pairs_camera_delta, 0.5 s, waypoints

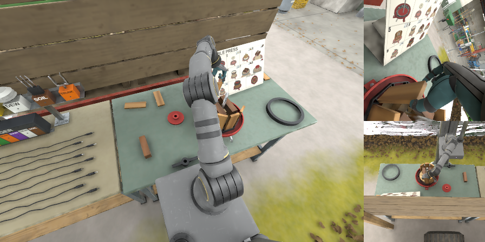R 192 -204 772, 0 78 63, 92 -25 31, 28, tips 13 11 104, 13 67 105, 5 37 53. Base. Camera 748, 0 -57 -82

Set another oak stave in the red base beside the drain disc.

position x=+2 y=+11 z=+12 rotation rx=-0.6 ry=+0.5 rz=+0.9 grip=-15 thumb thumb_x=+0 thumb_y=+12 thumb_z=-1 index index_x=+1 index_y=-12 index_z=-1 middle middle_x=+0 middle_y=+0 middle_z=+0 | base forward=+0 left=+0 turn_left=+0.0
